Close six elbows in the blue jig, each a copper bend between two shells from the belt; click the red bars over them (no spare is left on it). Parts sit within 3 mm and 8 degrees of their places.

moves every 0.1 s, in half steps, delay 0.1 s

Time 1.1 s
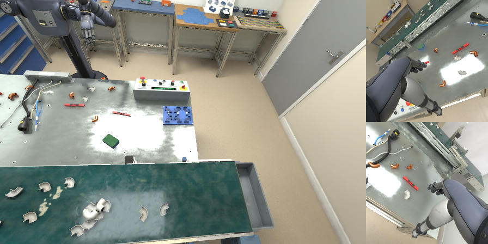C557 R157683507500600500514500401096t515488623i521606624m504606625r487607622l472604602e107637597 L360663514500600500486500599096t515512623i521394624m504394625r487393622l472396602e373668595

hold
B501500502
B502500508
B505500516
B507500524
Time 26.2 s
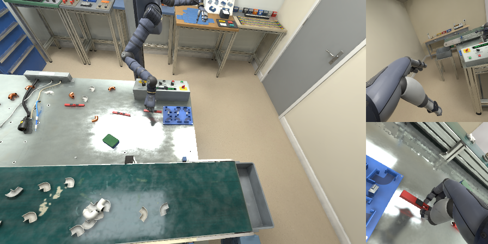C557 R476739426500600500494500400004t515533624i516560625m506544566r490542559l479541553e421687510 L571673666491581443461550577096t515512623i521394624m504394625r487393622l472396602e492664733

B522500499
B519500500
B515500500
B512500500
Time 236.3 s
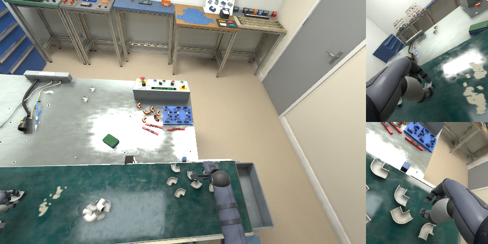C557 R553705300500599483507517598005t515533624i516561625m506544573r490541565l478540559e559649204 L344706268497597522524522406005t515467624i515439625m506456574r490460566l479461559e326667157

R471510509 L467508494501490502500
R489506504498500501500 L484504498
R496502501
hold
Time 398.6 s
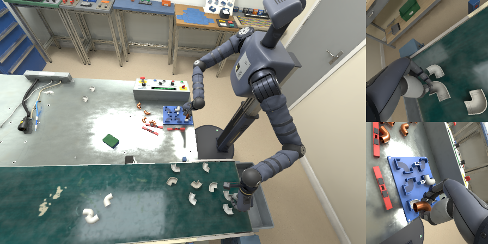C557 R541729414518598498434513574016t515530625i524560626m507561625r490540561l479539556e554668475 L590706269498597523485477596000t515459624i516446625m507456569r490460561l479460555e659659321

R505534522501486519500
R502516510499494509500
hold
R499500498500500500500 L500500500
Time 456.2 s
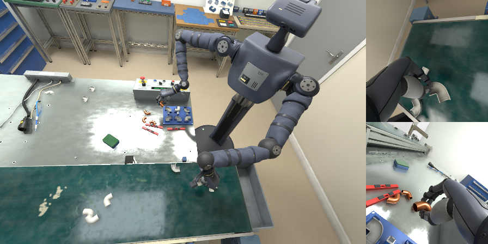C557 R493724432466592481412462472016t515530624i524561626m506561625r490541560l478540555e518636507 L555706289483597515421478557000t515460624i517448626m506457569r490459561l478460556e620651316

R621534516521460478500
R618536519523460478500
R613536519521462478500
R601534515519464477500
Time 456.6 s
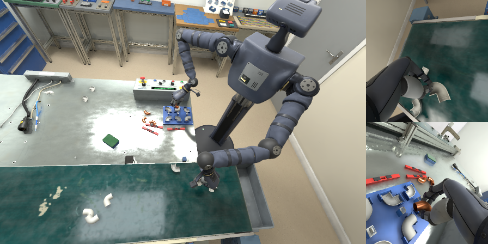C557 R521732436485598490420482443016t515530624i524561626m506561625r490541560l478540555e520636509 L555706289483597515421478557000t515460624i517448626m506457569r490459561l478460556e620651316

R579526514514470481500e498506494 Lt501495498l501500499
R553516509510482487500
R527508504506490493500 L500500500
R512504504
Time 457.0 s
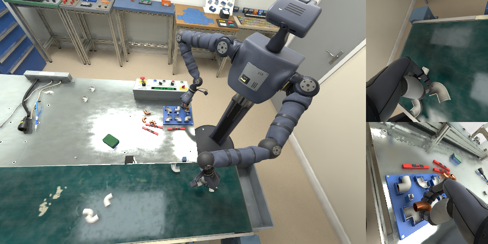C557 R539738439498600499433498426016t515530624i524561626m506561625r490541560l478540555e520638508 L555706289483597515421478557000t515461624i517448626m506457569r490459561l479460555e620651316

hold
hold
hold
hold
Re511502511
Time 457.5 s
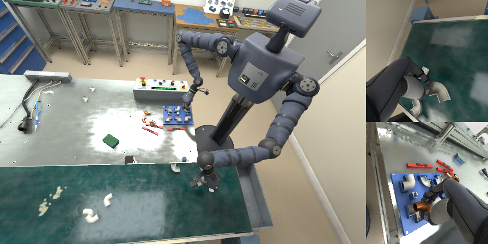C557 R541738440500600500435500424016t515530624i524561626m506561625r490541560l478540555e520638508 L555706289483597515421478557000t515461624i517448626m506457569r490459561l479460555e620651316

Re520506518
Re521506520
R500500500e521506520
Re523506519
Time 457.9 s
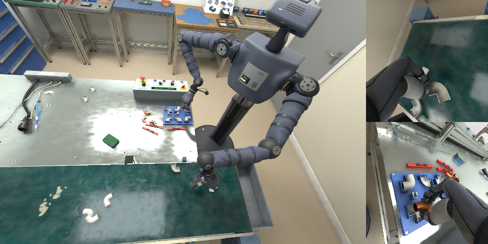C557 R540738440500600500435500424016t515530624i524561626m506561625r490541560l478540555e523639512 L555706289483597515421478557000t515461624i517448626m506457569r490459561l479460555e620651316

Re525508518 Lt502495499
Re528508521
Re532508526
R502500499e534510525
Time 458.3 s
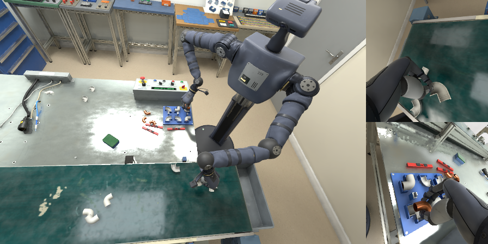C557 R540738440500600500435500424016t515530624i524561626m506561625r490541560l478540555e529640516 L555706289483597515421478557000t516461624i517448626m506457569r490459561l479460555e620651316

Re540514525
Re548514528
Re555516530
Re561518527
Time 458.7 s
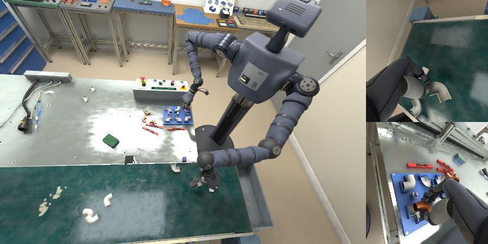C557 R541738439500600500435500424016t515530624i524561626m506561625r490541560l478540555e538643522 L555706289483597515421478557000t516461624i517448626m506457569r490459561l479460555e620651316

Re567520527
Re574524522
Re576526517
Re576526512
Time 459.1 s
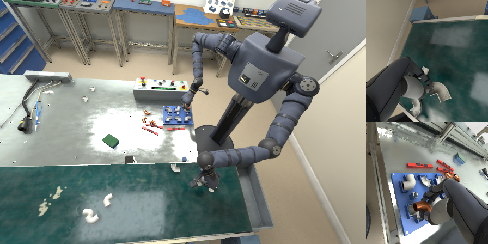C557 R540738440500600500435500424016t515530624i524561626m506561625r490541560l478540555e552648527 L555706289483597515421478557000t516461624i517448626m506457569r490459561l479460555e620651316

Re577526508
Re576526502
Re576526497
Re574526492
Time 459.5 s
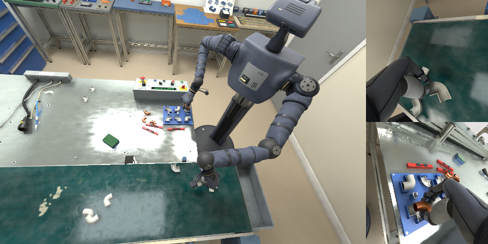C557 R540738440500600500435500424016t515530624i524561626m506561625r490541560l478540555e569653529 L555706289483597515421478557000t516461624i517448626m506457569r490459561l479460555e620651316

Re573526488
Re572526482
Re556520484
hold
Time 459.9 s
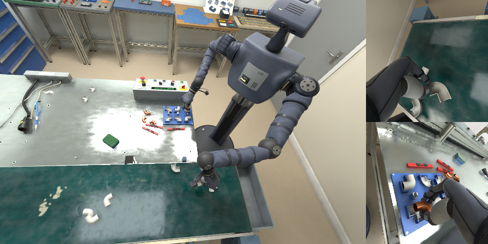C557 R540738440500600500434500424016t515530624i524561626m506561625r490541560l478540555e585659526 L555706289483597515421478557000t516461624i517448626m506457569r490459561l479460555e620651316

Re506502498
hold
hold
R500510500499500498500 L497492503499502509500
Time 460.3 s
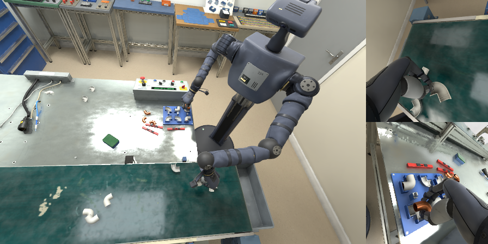C557 R540738440499600500435500424016t515530624i524561626m506561625r490541560l478540555e588660525 L555706289483597515421478557000t516461624i517448626m506457569r490459561l479460555e620651316

R501522502499500496500 L494482507500506517500
R503524501 L488466513501510530500
R503522501 L480450521504514542500
R503518501 L474440528508520553500
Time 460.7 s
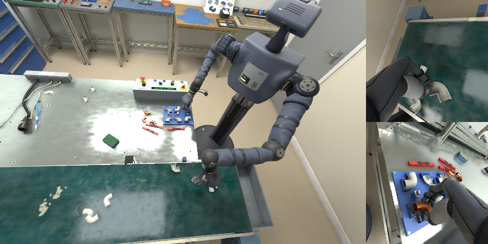C557 R540742440501600500435501424016t515530624i524561626m506561625r490541560l478540555e587661525 L552702291471594516427468561000t516461624i517448626m506457569r490459561l479460555e626653314

R501512502 L469436530511522560500
R500508500 L460442535514522561500e560524493
R500506500t500503499 L452454541518522562500e546528503
Rt500501500i500499500m500499500 L441476547522524560500e535540516
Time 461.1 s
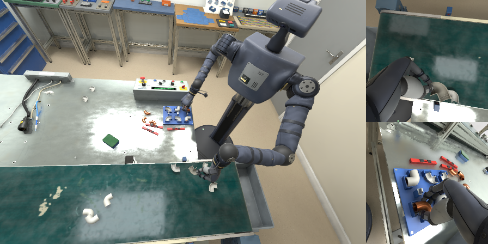C557 R541745440501600500435501424016t515530624i524561626m506561625r490541560l478540555e588663524 L544688298438573529458438566000t516461624i517448626m506457569r490459561l479460555e640658311

Rt500499500i500501500m500501500 L435494552524524559500
R500502500t500498500i500503500m500503500 L431510554528524560500
R500498500t500497500i500504500m500504500 L432520551531522556500
R497476497499500498500t500496500i500504500m500505500 L438524544528520549500
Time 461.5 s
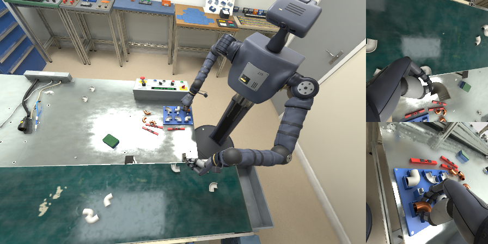C557 R541746440501600500435500424019t515528624i524562626m506562625r490541560l478540555e588663524 L529684310421532552503417556000t516461624i517448626m506457569r490459561l479460555e644668317

R490452487496502491500i500505500m500505500r500500501 L445524540525516542500
R474444452490508474500t500492500i500510500m500510500r500500502l500500502 L460520529521510530500
R457446416485512458500t500494500 L475516519514506518500
R448448398482512449500r500500502 L488510507507504508500
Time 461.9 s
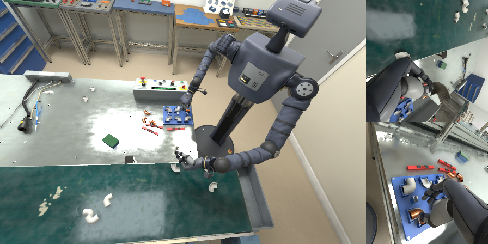C557 R539737435510599495433504426031t515523625i524569626m506569625r490541561l478540556e579662525 L518686319424496565536415537000t516461624i517448626m506457569r490459561l479460555e639676327

R448448394481510447500r500500502l500500502e374528443
R449446395480506450500r500500502e393530433 L500502500
R452444397478504451500r500500502
R450442397477504453500l501500501
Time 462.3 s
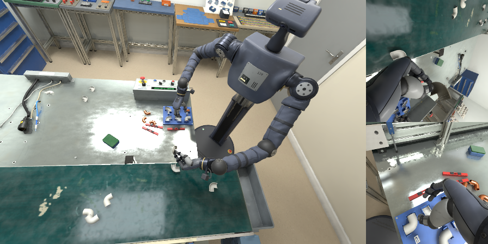C557 R529725411546587481432520429041t515519624i524575626m506575625r490541564l478540558e552668513 L516687320425492566539415534000t516461624i517448626m506457569r490459561l479460555e637676328

R449442395477504453500r500499501
R450444393476502456500
R453446394475502458500
R454446396474502461500 Lt500494498i500505498
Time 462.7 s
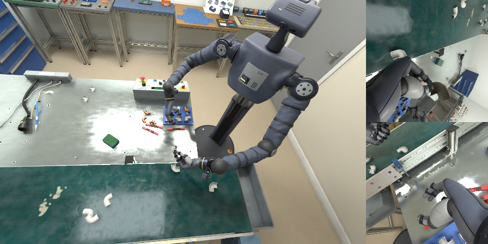C557 R519712388572561467440531426041t515519624i524575626m506575625r490540566l479539559e537676493 L516687320425492566539415534000t516461624i517448626m506457569r490459561l479460555e637677328

R454444396472504464500
R456446395471504466500
R456448397470506469500
R458446396469508471500
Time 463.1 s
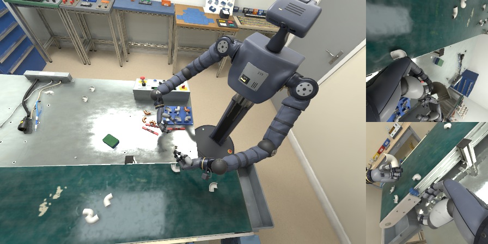C557 R509698364585529456448531420041t515519624i524575626m506575625r490540566l479540559e531681467 L517687320425492566539415534000t515460624i516448626m506457569r490459561l479460555e637677328

R459446398468508474500
R463452407469510478500
R468460420472510483500
R478474444480508489500
